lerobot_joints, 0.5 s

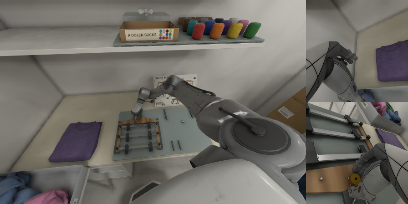R joints 69 31 -128 42 -3 59 48, 647 -178 803, 1 0 -100, -38 92 0, 36, tips 14 25 134, 26 77 135, 7 77 135, -11 43 71. L joints 1 76 13 136 65 -82 42, 496 450 1171, 0 0 -100, -100 0 0, 104, tips 9 10 133, 25 -112 135, 6 -113 135, -11 -113 131. Torso joints 836. Base. Head -29 46. Camera 127 -37 1536, 61 -34 -72, -48 -88 0
{"right_j1.pos": 69.3, "right_j2.pos": 31.0, "right_j3.pos": -127.8, "right_j4.pos": 41.6, "right_j5.pos": -2.9, "right_j6.pos": 58.8, "right_j7.pos": 48.1, "right_grip.pos": 35, "right_thumb_x.pos": 14.3, "right_thumb_y.pos": 24.8, "right_thumb_z.pos": 134.2, "right_index_x.pos": 25.8, "right_index_y.pos": 76.6, "right_index_z.pos": 135.5, "right_middle_x.pos": 6.9, "right_middle_y.pos": 77.0, "right_middle_z.pos": 135.4, "right_ring_x.pos": -10.9, "right_ring_y.pos": 43.2, "right_ring_z.pos": 71.3, "left_j1.pos": 1.0, "left_j2.pos": 76.4, "left_j3.pos": 13.0, "left_j4.pos": 135.8, "left_j5.pos": 64.9, "left_j6.pos": -82.0, "left_j7.pos": 42.0, "left_grip.pos": 100, "left_thumb_x.pos": 8.8, "left_thumb_y.pos": 9.9, "left_thumb_z.pos": 133.1, "left_index_x.pos": 24.9, "left_index_y.pos": -112.5, "left_index_z.pos": 134.8, "left_middle_x.pos": 6.5, "left_middle_y.pos": -112.6, "left_middle_z.pos": 135.3, "left_ring_x.pos": -11.4, "left_ring_y.pos": -113.3, "left_ring_z.pos": 131.3, "t1.pos": 835.7, "forward.pos": 0.0, "left.pos": 0.0, "turn_left.pos": 0.0, "pan.pos": -28.6, "tilt.pos": 45.7}

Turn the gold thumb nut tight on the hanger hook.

{"right_j1.pos": 69.2, "right_j2.pos": 30.1, "right_j3.pos": -128.1, "right_j4.pos": 39.6, "right_j5.pos": -3.0, "right_j6.pos": 60.8, "right_j7.pos": 48.2, "right_grip.pos": 34, "right_thumb_x.pos": 14.4, "right_thumb_y.pos": 24.5, "right_thumb_z.pos": 134.1, "right_index_x.pos": 25.9, "right_index_y.pos": 77.3, "right_index_z.pos": 135.6, "right_middle_x.pos": 7.1, "right_middle_y.pos": 77.6, "right_middle_z.pos": 135.5, "right_ring_x.pos": -10.9, "right_ring_y.pos": 43.2, "right_ring_z.pos": 70.5, "left_j1.pos": 1.0, "left_j2.pos": 76.4, "left_j3.pos": 13.1, "left_j4.pos": 135.8, "left_j5.pos": 64.9, "left_j6.pos": -82.0, "left_j7.pos": 42.0, "left_grip.pos": 100, "left_thumb_x.pos": 8.8, "left_thumb_y.pos": 9.9, "left_thumb_z.pos": 133.1, "left_index_x.pos": 24.9, "left_index_y.pos": -112.5, "left_index_z.pos": 134.8, "left_middle_x.pos": 6.5, "left_middle_y.pos": -112.6, "left_middle_z.pos": 135.3, "left_ring_x.pos": -11.4, "left_ring_y.pos": -113.3, "left_ring_z.pos": 131.3, "t1.pos": 835.7, "forward.pos": -0.1, "left.pos": 0.0, "turn_left.pos": 0.0, "pan.pos": -28.6, "tilt.pos": 45.7}
